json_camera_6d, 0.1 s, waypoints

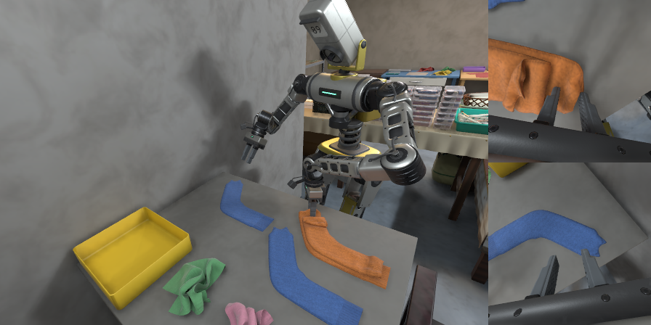R 11 -15 1110, -41 90 12, -53 -35 77, 36. L 270 191 945, 7 91 40, 8 -40 91, 30. Base. Camera 637, -8 -89 -45
{"right": {"position": [0.011, -0.015, 1.110], "rotation": [-0.739, -0.255, -0.624, -0.533, -0.347, 0.772], "gripper": 0.036}, "left": {"position": [0.270, 0.191, 0.945], "rotation": [-0.994, 0.036, 0.098, 0.076, -0.405, 0.911], "gripper": 0.030}, "base": [0.000, 0.000, 0.000]}

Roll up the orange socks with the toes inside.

{"right": {"position": [0.011, -0.015, 1.110], "rotation": [-0.739, -0.255, -0.624, -0.533, -0.347, 0.772], "gripper": 0.036}, "left": {"position": [0.270, 0.194, 0.942], "rotation": [-0.994, 0.043, 0.098, 0.073, -0.398, 0.915], "gripper": 0.027}, "base": [0.000, 0.000, 0.000]}
